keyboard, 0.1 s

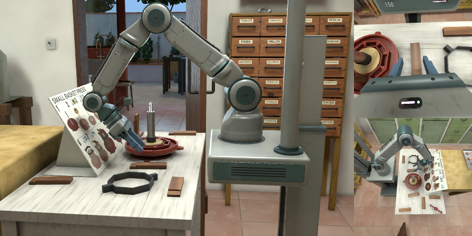R -132 379 1298, 69 73 0, -1 1 -100, 54. Base. Camera 456, 0 21 98, 100 0 0

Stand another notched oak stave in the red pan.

> f2 s1
